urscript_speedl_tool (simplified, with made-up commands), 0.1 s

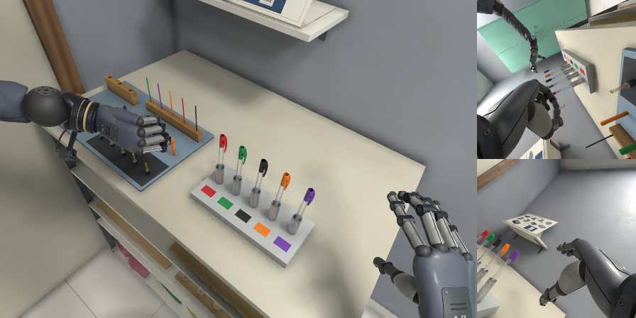R 258 371 215, -6 43 90, -3 -90 42, 96, tips 15 -12 123, 21 106 124, 4 106 125, -13 107 122, -28 104 102. L -115 413 456, 75 30 58, -61 1 79, 0, tips 18 -38 107, 19 -52 108, 6 -43 69, -10 -40 62, -21 -40 56. Base. Camera 553, 6 72 69, 100 -8 0

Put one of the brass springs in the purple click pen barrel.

right: speedl(in_tool([0.000, 0.000, 0.000, 0.00, 0.00, 0.00]), a=5)
right: rq_move(0)
right: set_thumb([0.000, 0.000, 0.000])
right: set_index([0.000, 0.000, 0.000])
right: set_middle([0.000, 0.000, 0.000])
right: set_ring([0.000, 0.000, 0.000])
right: set_little([0.000, 0.000, 0.000])
left: speedl(in_tool([-0.088, -0.202, 0.070, 0.07, -0.14, -0.01]), a=5)
left: rq_move(255)
left: set_thumb([0.000, 0.000, 0.000])
left: set_index([0.000, 0.000, 0.000])
left: set_middle([0.000, 0.000, 0.000])
left: set_ring([0.000, 0.000, 0.000])
left: set_little([0.000, 0.000, 0.000])
set_base([0.000, 0.000, 0.00])
